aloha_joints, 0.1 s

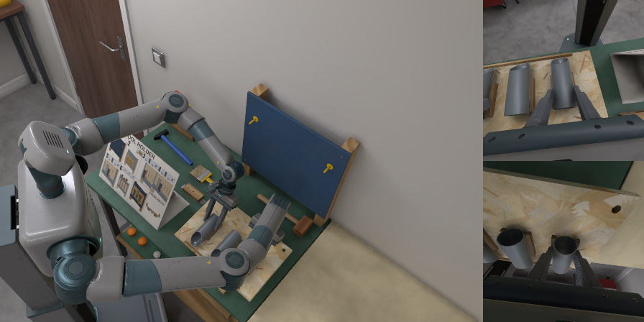R joints 78 13 -95 57 -89 103 16, 646 -148 950, -39 -22 -89, 49 -87 0, 49. L joints 85 23 -108 88 -67 69 86, 537 43 949, -38 -22 -90, -49 87 0, 49. Torso joints 835. Base. Camera 287 -787 2423, 25 58 -78, 94 -33 6
[1.479, 0.397, -1.883, 1.534, -1.165, 1.204, 1.505, 0.38, 1.365, 0.222, -1.654, 0.994, -1.552, 1.797, 0.281, 0.38, 0.835, 0.000, 0.000, 0.000]

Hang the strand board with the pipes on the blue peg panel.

[1.586, 0.400, -1.926, 1.620, -1.279, 1.192, 1.627, 0.30, 1.408, 0.291, -1.606, 1.150, -1.586, 1.689, 0.356, 0.30, 0.836, 0.000, 0.000, 0.000]
